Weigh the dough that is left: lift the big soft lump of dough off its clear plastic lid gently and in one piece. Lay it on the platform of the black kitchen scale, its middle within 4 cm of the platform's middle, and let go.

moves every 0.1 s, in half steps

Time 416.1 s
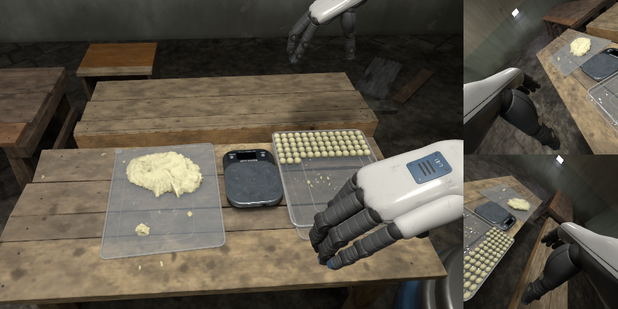C544 R566624471501600499400501494136t521485675i530648677m506649678r482650673l460647646e702578497 L555618324500600500600500506136t521516675i530351677m506351678r482350673l460353646e592566212

R503496499 L503498499
Rt500498500i500503499m500501500
Rt500488495i500512494m500508495r500504498l500501499
Rt499477488i500526483m500514490r500509494l499508495
R501498498t500470480i500530475m500527481r500526481l498519485
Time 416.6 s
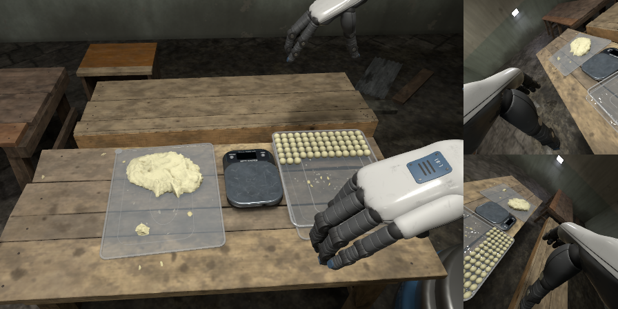C544 R566624471501600499400501494136t521467667i530666668m506660671r482656669l460650644e702578497 L556618324500600500600500506136t521516675i530351677m506351678r482350673l460353646e592566212

Rt501476481i500525477m500524480r500530477l496530474 L501498498
Rt501485486i500511488m500515486r500525478
Rt497494493i500505494m500509490l498513486
Rt499498496m500506493l499505493
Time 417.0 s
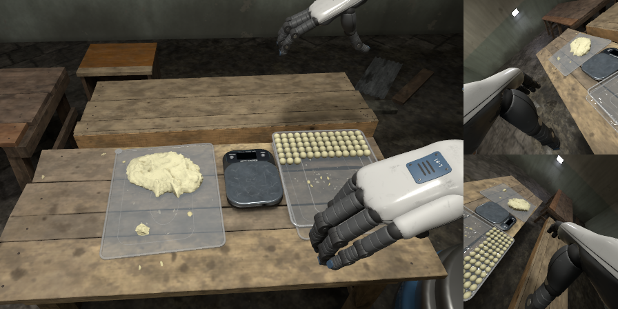C544 R566624471501600499400501494136t520448650i530684649m505682652r482685644l457675622e702578497 L555618324500600500600500506136t521516675i530351677m506351678r482350673l460353646e592566212

Ri500502497l499505493
R490500492m500502498
R471504480
R449508467
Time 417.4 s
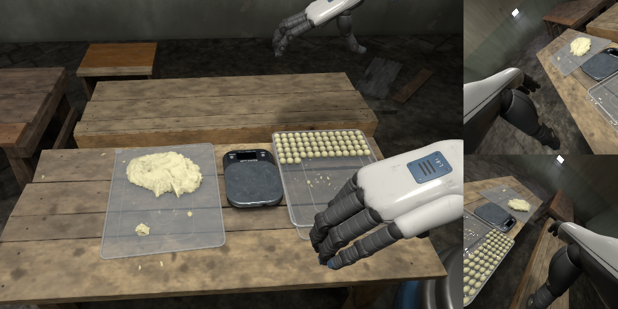C544 R564624470501600499400501494136t520448649i530685647m505685648r482686643l457677619e699576499 L555618324500600500600500506136t521516675i530351677m506351678r482350673l460353646e592566212

R432512456502498501500l499503496
R435510457501498503500
R449506465
R462504472
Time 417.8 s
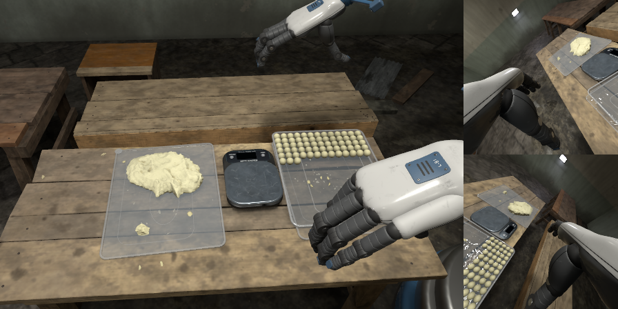C544 R550628461502600500400502493136t520448649i530685647m505685648r482686643l456680615e683564504 L555619324500600500600500506136t521516675i530351677m506351678r482350673l460353646e592566212

R465504475e448440512
R465506475499498504500e446430511
R471504482e459456505
R477500487
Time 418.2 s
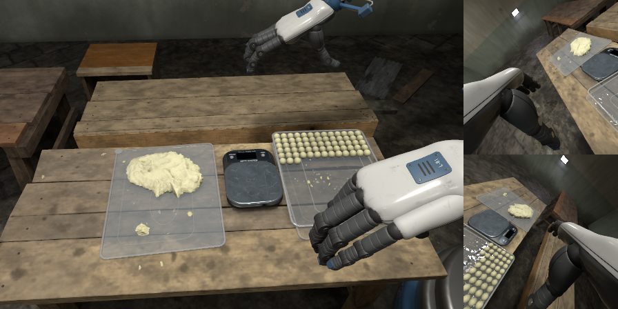C544 R543629457502600500400502492136t520448649i530685647m505685648r482686643l456680615e672551506 L555618324500600500600500506136t521516675i530351677m506351678r482350673l460353646e592566212

R483502489
R484502487
R483502484
R482502486501500503500e483568483
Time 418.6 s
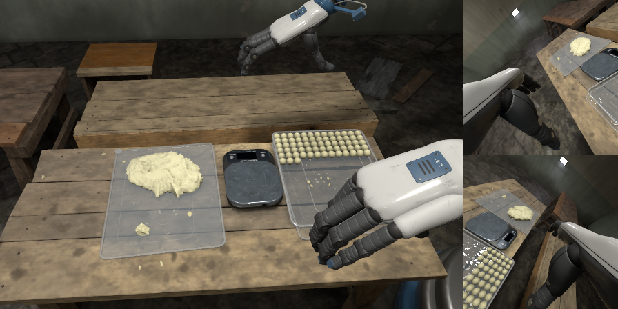C544 R538630454501600499400501492136t520448649i530685647m505685648r482686643l456680615e669558504 L555618324500600500600500506136t521516675i530351677m506351678r482350673l460353646e592566212

R482502486e484570481
R482502486e483568478 L503498499
R482500486e479562477
R469504479e466566471
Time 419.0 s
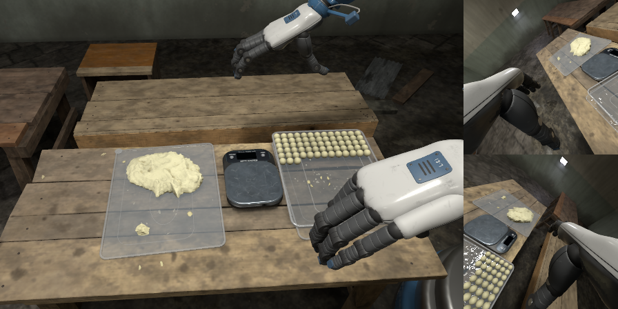C544 R534631451501600499400501492136t520448649i530685647m505685648r482686643l456680615e666571500 L555618324500600500600500506136t521516675i530351677m506351678r482350673l460353646e592566212

R452510468
R439512459
R427512452501498503500
R418514446
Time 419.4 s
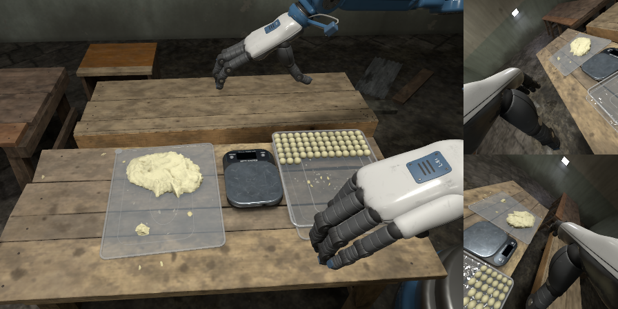C544 R520634443501600499400501491136t520448649i530685647m505685648r482686643l456680615e653585491 L555618324500600500600500506136t521516675i530351677m506351678r482350673l460353646e592566212

R411518443501498503500
R411518443501498503500
R411516443
R411516441502498505500
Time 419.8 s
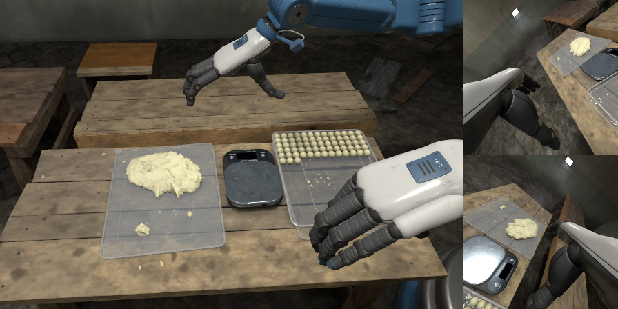C544 R501639431502600499401502489136t520448649i530685647m505685648r482686643l456680615e634596477 L555618324500600500600500506136t521516675i530351677m506351678r482350673l460353646e592566212

R411518443
R411522443
R412526446500500504500
R413528444500498504500
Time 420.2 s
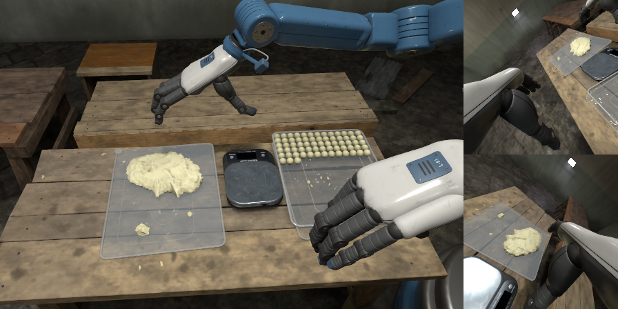C544 R485643420503600499401502488136t520448649i530685647m505685648r482686643l456680615e617599461 L555618324500600500600500506136t521516675i530351677m506351678r482350673l460353646e592566212

R416532447
R417538448
R422546452502500507500
R429552457
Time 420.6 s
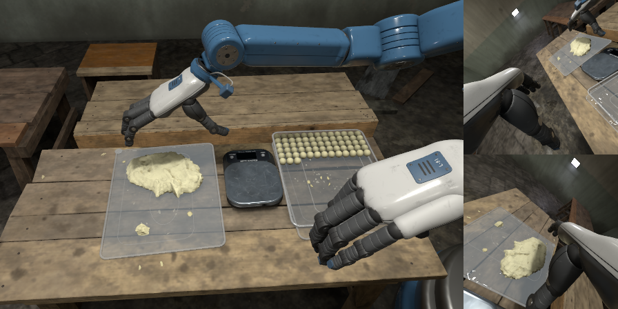C544 R465653408503600499401502486136t520448649i530685647m505685648r482686643l456680615e602599443 L555618324500600500600500506136t521516675i530351677m506351678r482350673l460353646e592566212

R445558465
R461560474
R479556487
R493546497
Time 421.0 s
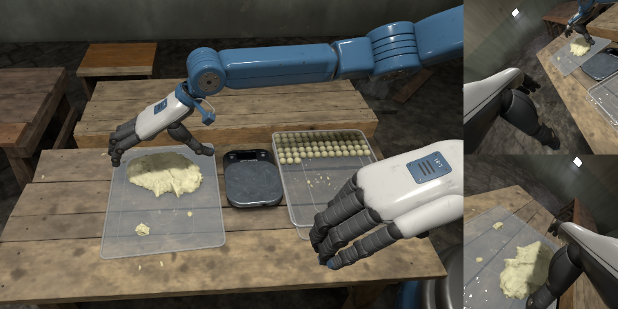C544 R457665403502600500401502486136t520448649i530685647m505685648r482686643l456680615e595598431 L555618324500600500600500506136t521516675i530351677m506351678r482350673l460353646e591566212

R499528502
hold
hold
hold
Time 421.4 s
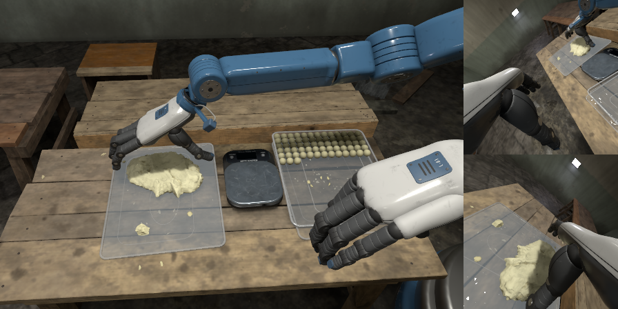C544 R457668403500600500401500487136t520448649i530685647m505685648r482686643l456680615e595599430 L556618324500600500600500506136t521516675i530351677m506351678r482350673l460353646e592566212

hold
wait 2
R504494500
hold
hold
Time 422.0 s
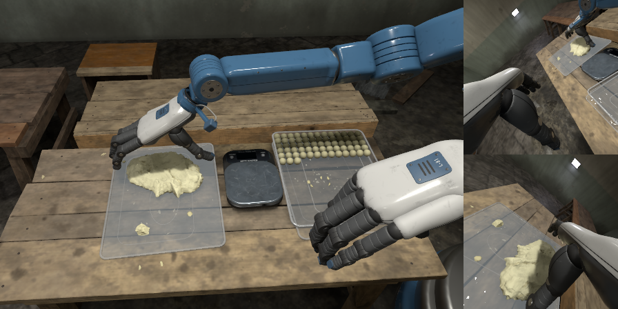C544 R457667403500600500401500487136t520448649i530685647m505685648r482686643l456680615e596600431 L555618324500600500600500506136t521516675i530351677m506351678r482350673l460353646e592566212

hold
R503500499
R504504500
R504508500
R504508500
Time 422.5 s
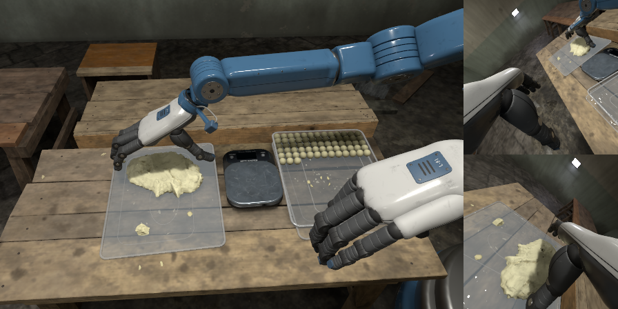C544 R458669403500600500401500487136t520448649i530685647m505685648r482686643l456680615e596600430 L555618324500600500600500506136t521516675i530351677m506351678r482350673l460353646e592566212

R504508500
R504508500
R503506499
R503506499
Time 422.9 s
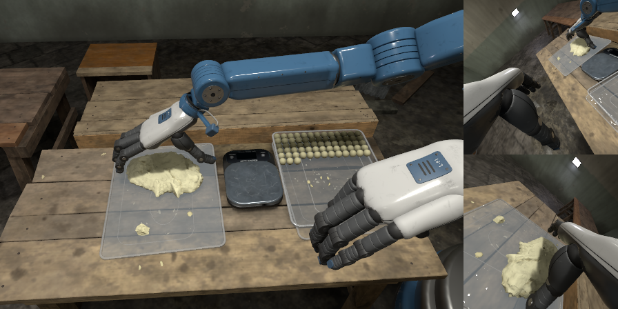C544 R458671403500600500401500487136t520448649i530685647m505685648r482686643l456680615e596601430 L555618324500600500600500506136t521516675i530351677m506351678r482350673l460353646e592566212

R503508499
R503508499
R501508498
R503508499
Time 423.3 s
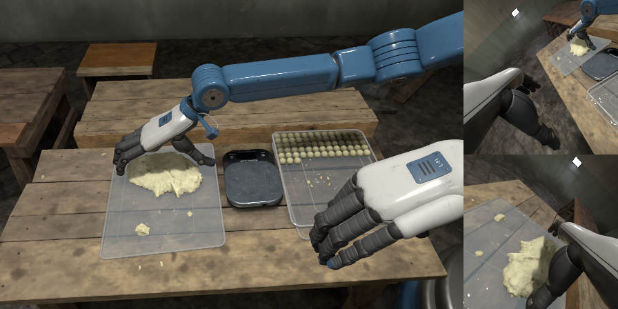C544 R458674403500600500401500487136t520448649i530685647m505685648r482686643l456680615e596601429 L555618324500600500600500506136t521516675i530351677m506351678r482350673l460353646e592566212

R503508499
R503508499
R501508498
R503508499
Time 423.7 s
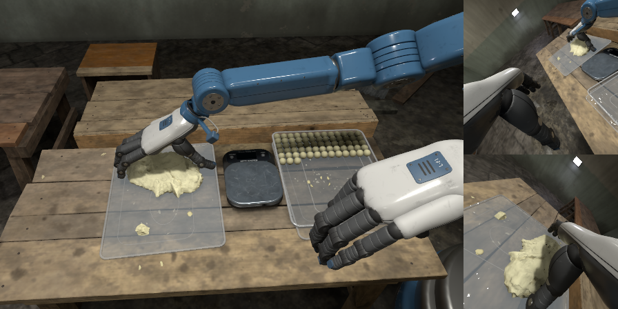C544 R458676403500600500401500487136t520448649i530685647m505685648r482686643l456680615e596602428 L555618324500600500600500506136t521516675i530351677m506351678r482350673l460353646e592566212

R502508501
R502508501
R503508499
R503506497
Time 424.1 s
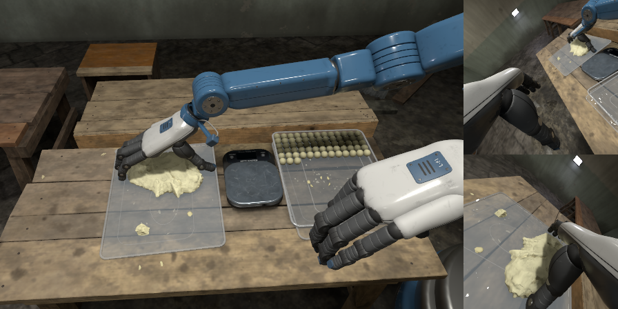C544 R458679403500600500401500487136t520448649i530685647m505685648r482686643l456680615e596602427 L555618324500600500600500506136t521516675i530351677m506351678r482350673l460353646e592566212

R503508499t501499499
R501510498
R503496499t502499499
hold
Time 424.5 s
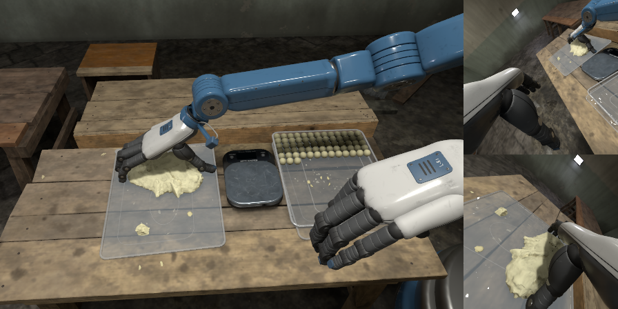C544 R458680403501600500401501487136t521447649i530685647m505685648r482686643l456680615e596602426 L556618324500600500600500506136t521516675i530351677m506351678r482350673l460353646e592566212

hold
hold
hold
hold
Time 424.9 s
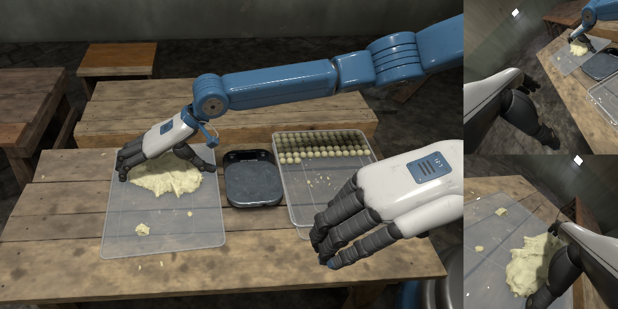C544 R458680403500600500401500487136t521447649i530685647m505685648r482686643l456680615e596602427 L555618324500600500600500506136t521516675i530351677m506351678r482350673l460353646e592566212

hold
R501496498t501500500i500499501r500499501l500499501
R499492497t500504503i500495505m500496505r500496504l501496505
R499488497i500497502m500499501r500494506l502495506
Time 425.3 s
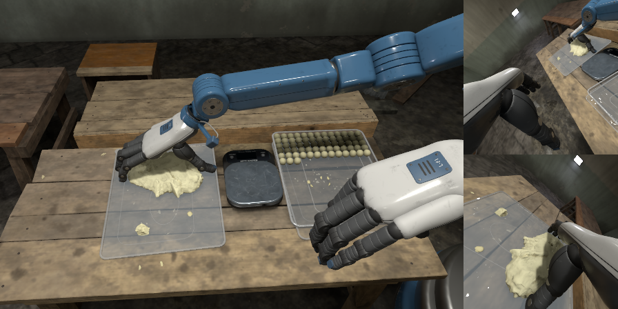C544 R458680403500600500401500487136t521448649i530684649m505684649r482685645l456678617e596602427 L555618324500600500600500506136t521516675i530351677m506351678r482350673l460353646e592566212

R498486499t500512509i500493504m500496502r500494506l502496505
R500486500t500520514i499489506m500493503r500495505l501497505
R501486498t500521514i499488507m500492504l501498503
R503488499t501521512i500488508m500492506r500496504l501496504
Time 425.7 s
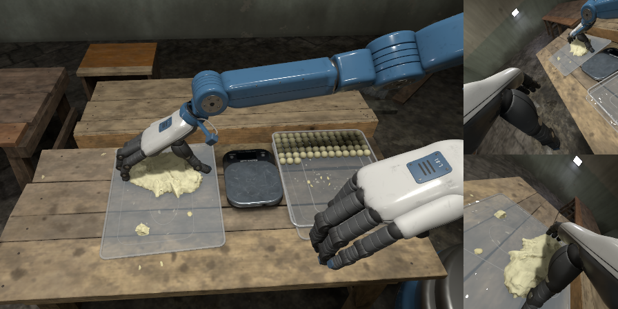C544 R458677403500600500401500487136t521462660i529672655m505677653r482678651l458674623e596602427 L556618324500600500600500506136t521516675i530351677m506351678r482350673l460353646e592566212

R503490499t501518509i500491506m500494505r500495504l501496504
R503490499t501516507i500493505m500495504r500496504l501497504
R501492498t501514506i500494504m500495503r500496503l501498503
R500492500t501511505i500495503r500497503
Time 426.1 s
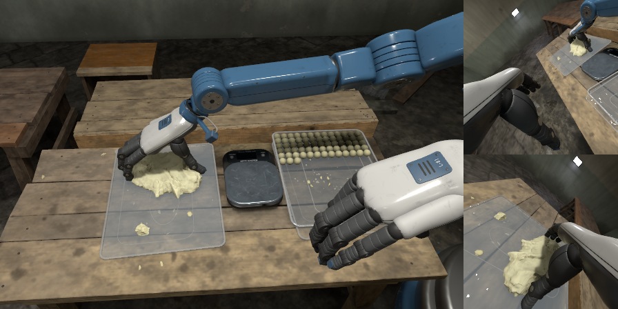C544 R458676403500600500401500487136t521476667i529665661m505672658r482674656l459669628e596602428 L555618324500600500600500506136t521516675i530351677m506351678r482350673l460353646e592566212

R502492501t501510504i500495502m500496502l501498502
Rt500509504i500495503m500496503r500497502l500498502
R503496499t500511504i500493505m500494505r500495504l501496504
Rt500513504i500492505m500493505r500494505l500495505
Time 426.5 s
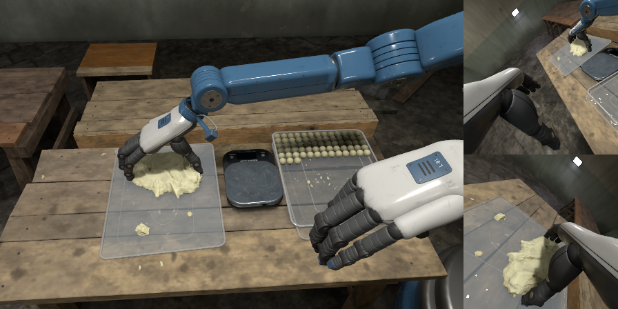C544 R458675403500600500401500487136t522482671i530661664m505668661r482671658l460666631e596601428 L555618324500600500600500506136t521516675i530351677m506351678r482350673l460353646e592566212

Rt501513503i500492504m500494504
R504498501t501513503i500493504m500494504r500495504l500496503
R502498501t501512502i500493503m500495503l500497502
Rt501512502i499493504m500494503r500495503l500497502
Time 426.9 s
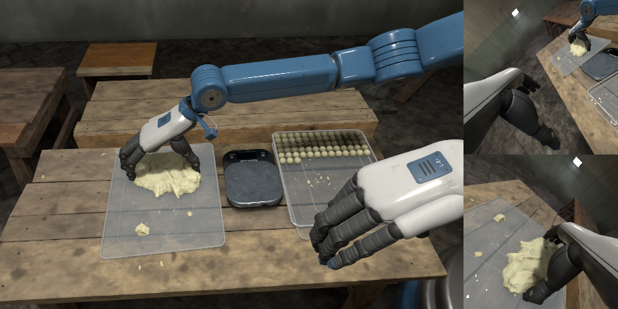C544 R458674403500600500401500487136t522490673i530656668m506663666r482666663l460660636e596601428 L556618324500600500600500506136t521516675i530351677m506351678r482350673l460353646e592566212

R504500500t500512502i499493504m500494503r500495503l500497502
R504500500t500512502i499493504m500494503r500495503l500497503
Rt500512502i500492503m500494503r500495503l500497503
R504500501t500512502i500492503m500494503r500495503l500497503
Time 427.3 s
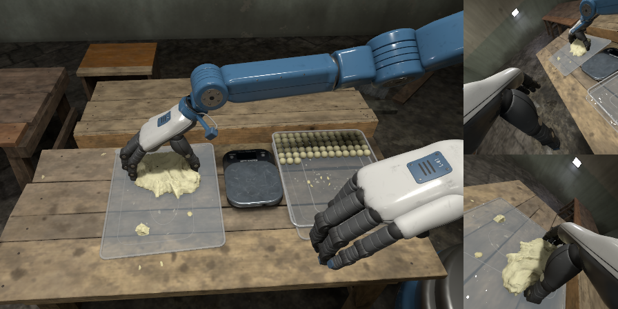C544 R458673403500600500401500487136t522495674i529652671m506659668r483662666l460658638e596601428 L556618324500600500600500506136t521516675i530351677m506351678r482350673l460353646e592566212

Rt500512502i500492503m500494503r500495503l500497502
R504500501t500511501i500492503m500494503r500495503l500497502
R504498500t500511501i500492503m500494503r500495502l500497502
R504498500t500510502i500492503m500494503r500495502
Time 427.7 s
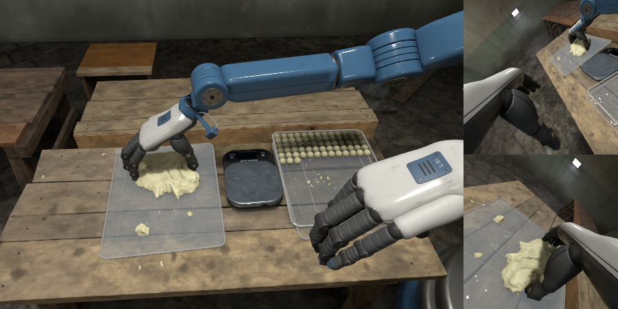C544 R458673403499600500401499486130t521501675i530648674m506656671r483659668l460654641e596601429 L555618324500600500600500506136t521516675i530351677m506351678r482350673l460353646e592566212

R504498501t500509502m500494502r500495502l500498502
R504496501t501514503i500487506m500487506r500494503l500497502
Rt501517504i499486506r500492503l500494504
R504498500t501516503m500489504r500490503l500494503
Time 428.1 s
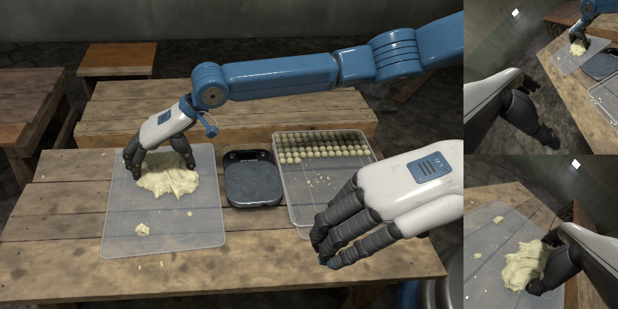C544 R457672403499600500401499486116t522507678i530642678m506648677r483654671l460647646e596601429 L555618324500600500600500506136t521516675i530351677m506351678r482350673l460353646e592566212

R504500500t500514502i500488503m500491502l500497502
Rt500520500i500483502m500485501r500491501l500496502
Rt500519500r500489501l500495503
Ri500486501r499489501l500494503
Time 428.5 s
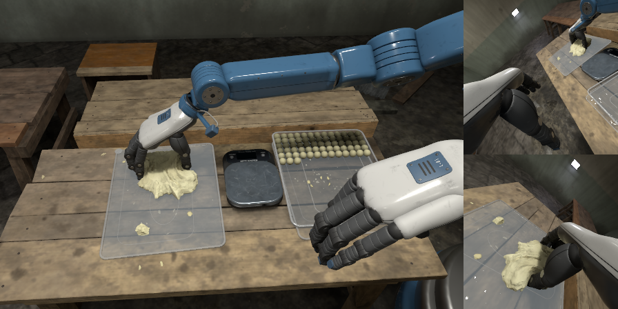C544 R457671403498600500401498487100t522515680i529633680m506641678r483647672l460643648e596601429 L555618324500600500600500506136t521516675i530351677m506351678r482350673l460353646e592566212

Rt501515499i500489500m500491500r499489500l501494503
Rt501514498i500490500m500492500
Ri500490500m500492500r500494501l500497502
Rt500513497i500489499m500491500r500493501l500496502
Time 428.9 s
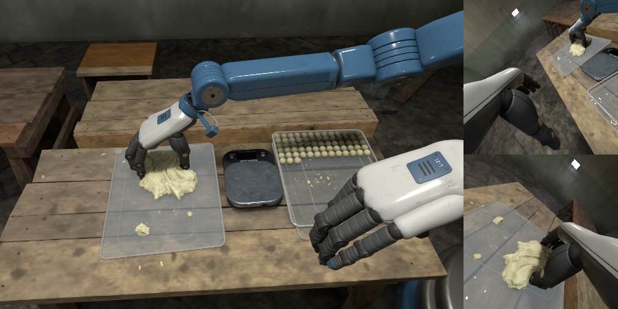C544 R457671403498600500401498487085t523524679i529626680m506634678r482638672l461635652e596601429 L555618324500600500600500506136t521516675i530351677m506351678r482350673l460353646e592566212

Rt500514497i500487499m500489500l500495502
R506500500t500519495i500482498m500484499r500495501l500493503
R504500500t501523494i500480497m500481498r500495501l500491502
Rt501523494i500479497m500480498l500490501
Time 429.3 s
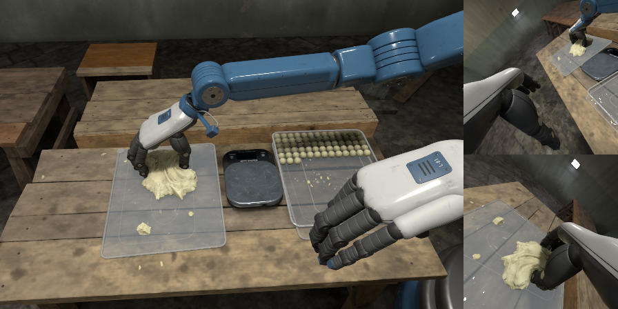C544 R458672403499600500401499487064t523533676i529614678m506622678r482633673l461627655e596601430 L555618324500600500600500506136t521516675i530351677m506351678r482350673l460353646e592566212

Rt501522494i500480497m500481498l500490500
Rt500521494i500481497m500483498r500497500l500490500
Rt500516496i500485498m500486499l500490500
Rt500508498i500491499l500490500
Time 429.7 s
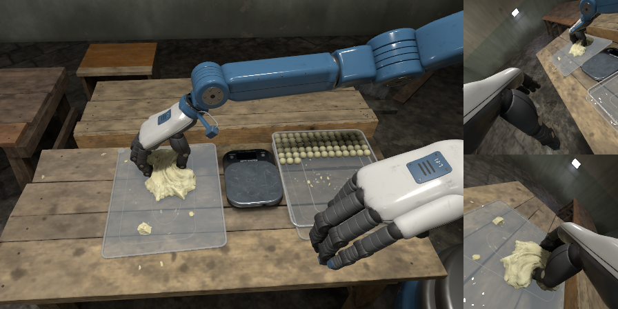C544 R458672403499600500401499487042t523542674i529602677m505610677r482631673l461615655e596601429 L555618324500600500600500506136t521516675i530351677m506351678r482350673l460353646e592566212

Rt499501500i500495500m500493500l500490500
Rt499498501i500497500l500491500
Rt499497501i500498500
Rt499498501i500499500r500501499
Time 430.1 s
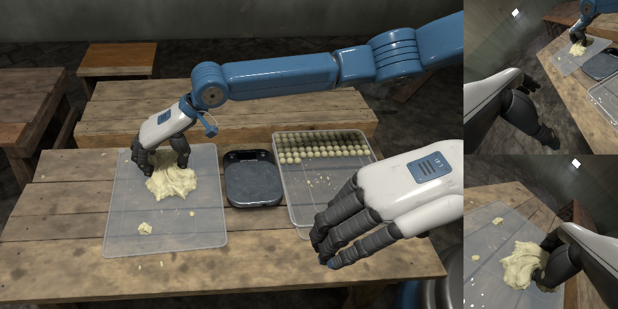C544 R458672403499600500401499487044t523538675i529601677m505606678r482630673l460603655e596601429 L555618324500600500600500506136t521516675i530351677m506351678r482350673l460353646e592566212

Rt499498500
Rt499498500i501500500m500496499
Rt499498500r500499500
Ri500501501m500497500
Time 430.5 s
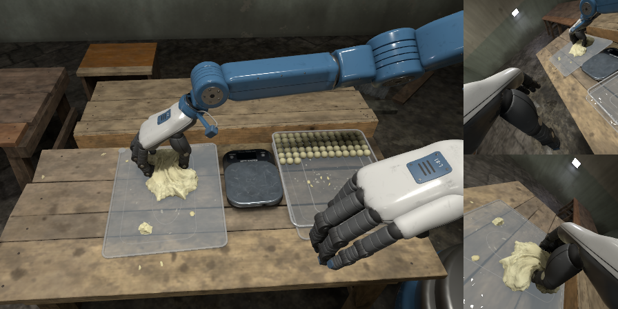C544 R458672403499600500401499487051t522532676i530602678m505606678r482630672l461602655e596601429 L555618324500600500600500506136t521516675i530351677m506351678r482350673l460353646e592566212

Rt500499500
Rt500502500i500499500r500499500
Rt500513498i500494499m501494499r500498500
Rt501525495i500488497m501491498r500496500
Rt502531491i500484496m501489497r500495500
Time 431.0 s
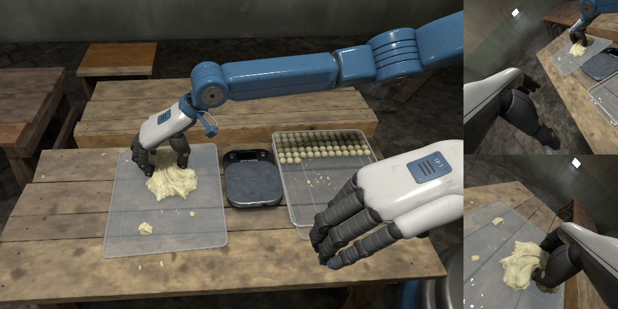C544 R458672403499600500401499487039t522541675i530598677m506603678r482627672l461602655e596601429 L555618324500600500600500506136t521516675i530351677m506351678r482350673l460353646e592566212

Rt502528492i500484496m500488497r500495500l500498500
Rm500489497r500495500l500496500
R503492499t501519494i499487497m500490498r500495500
R507472498500500496500t501518494i499488497m500491498r500495500l501496500
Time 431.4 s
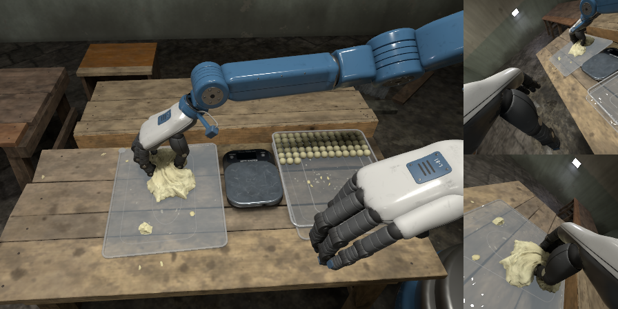C544 R458672403500600500401500487021t523552673i529591676m506597677r482623672l460599655e596601429 L555618324500600500600500506136t521516675i530351677m506351678r482350673l460353646e592566212

R510448497501500492500i500488497m500492498r500495500l501496500
R510414496502502484500t501517494i500488497m500492498r500495500l501496500
R514390493503500475500t501517494i500488497m500492498r500495500l500497500
R523380490504500469500i499488497r500495500l500497500
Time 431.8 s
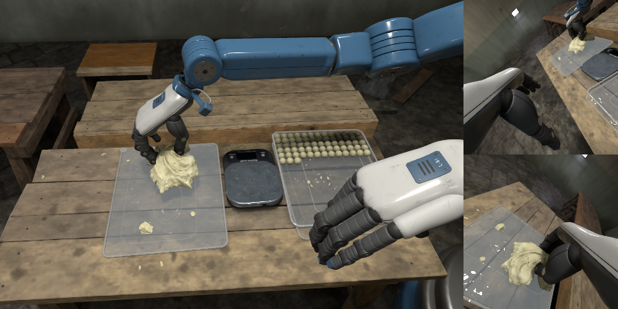C544 R461659403510599501401510487016t523554672i530589676m506593677r482618672l461595655e593596431 L555618324500600500600500506136t521516675i530351677m506351678r482350673l460353646e592566212

R537386489504500467500t502517494i499487497m500492498r500496500
R556404484504500467500r500496500l500498500
R575424480504500467500t502517494i500487497m500492498r500496500l500498500
R592452479504500469500t502518493i500486496m501491497r500496500l500497500e501488513
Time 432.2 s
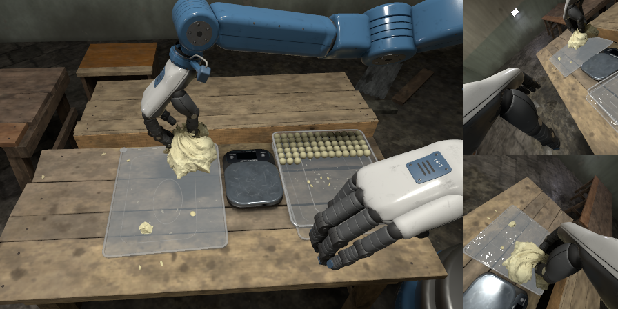C544 R475640400533594505406533489012t523556672i529588677m505592677r482612672l461591655e589588432 L555618324500600500600500506136t521516675i530351677m506351678r482350673l460353646e592566212

R601472480501498475500r500496500
R607486480500498483500t502518493i500486495m501491497r500496500l500498500
R610492479m500491497r500496500
R612502478500500500500i499486496r500496499l500499500
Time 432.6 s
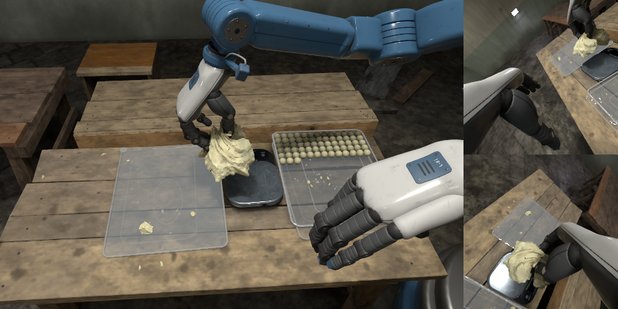C544 R498638396539592506409539488010t523557673i530587677m506590677r482608673l461589655e598595441 L555618324500600500600500506136t521516675i530351677m506351678r482350673l460353646e592566212

R608512478499500508500t502518493m500491497r500496499l500499500
R594532481496500516500i499486496r500496500
R574552486494498519500t502519492i500485495m500491497l500499500
R549560491495498517500m500491497r500497500l500498500
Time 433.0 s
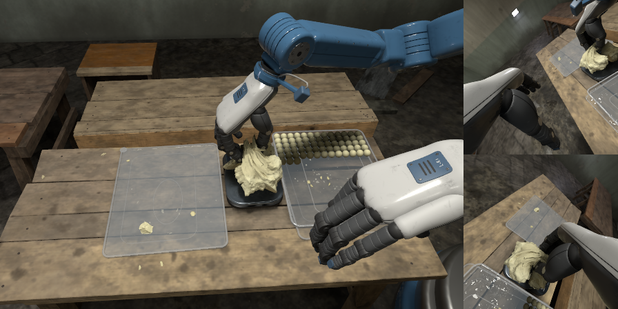C544 R514645393527596504405528488009t523557673i530586677m506589677r482603672l461588655e617606453 L556618324500600500600500506136t521516675i530351677m506351678r482350673l460353646e592566212

R523552496497500514500r500497500
R508528497r500497500
R505512498m501492497r500497500
Rt501519492r500497500
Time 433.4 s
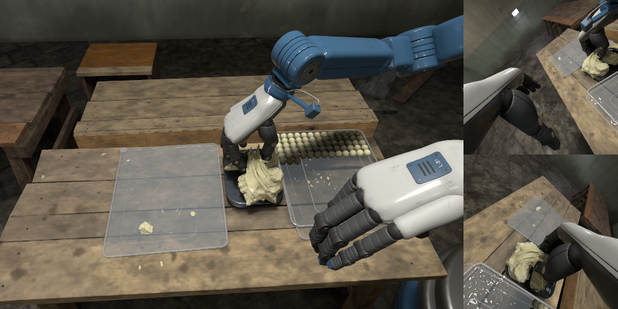C544 R516653393521598503403521487007t523558672i530586677m506587677r483599672l460586655e624611456 L555618324500600500600500506136t521516675i530351677m506351678r482350673l460353646e592566212

Rr500497500
Rt501519493
Rr500498500
R503502499498500506500t500511496i499491497m500497499r500501500l500504501
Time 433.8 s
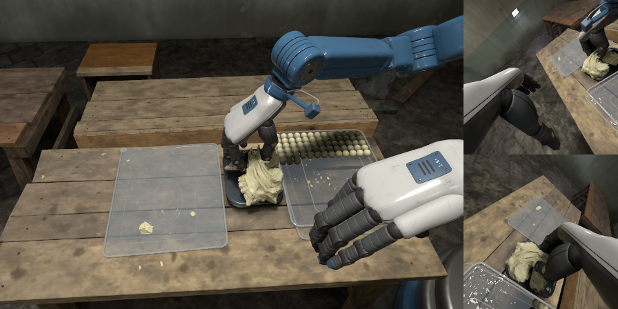C544 R517654393521598503403522487007t523558673i530586677m506587677r483597672l460586655e624611456 L555618324500600500600500506136t521516675i530351677m506351678r482350673l460353646e592566212

R504510500497500514500t499487502i499510501m500513501r500511501l499518502
R506514500497500518500t498462504i500529501m500526501r500517501l499529501
R508516501498500521500t498456503i500526501m500531500r500517501l501525500
R506516500497500518500t498459501i500525500m500521500r500518500l502516498
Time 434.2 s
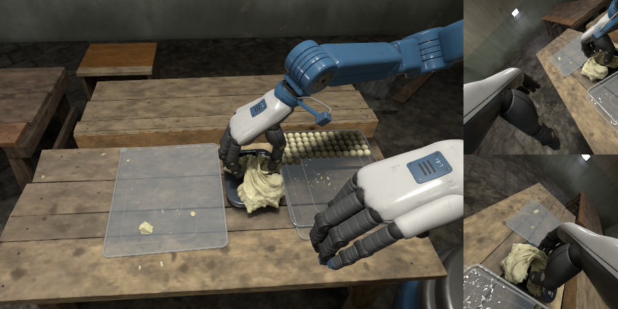C544 R517657393508600501401508487071t522521677i530612678m506616678r483615673l460616657e631613459 L556618324500600500600500506136t521516675i530351677m506351678r482350673l460353646e592566212

R506514500498500516500t499473499i500511500r500509500l501510498
R504508500497500512500t499483498
R505504498499500508500r500499500
R503500499t499498499
